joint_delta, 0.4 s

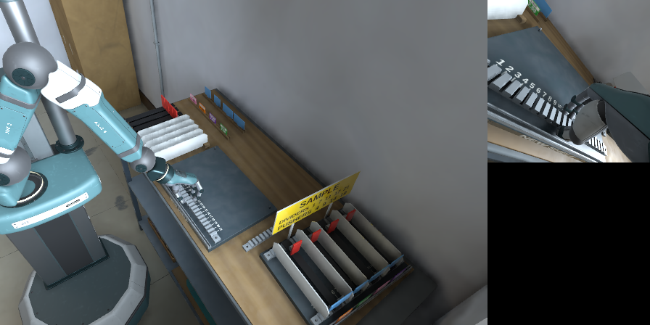R joints -61 23 130 -14 -17, 288 425 46, 20 -1 -98, 26 97 4, 18, tips 15 27 124, 24 58 126, 6 64 124. Torso joints 589. Base. Camera 920 111 948, -53 46 -72, 59 80 7

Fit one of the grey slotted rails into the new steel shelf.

R492463512524508509t500495500i500505500m500504500 B500500500
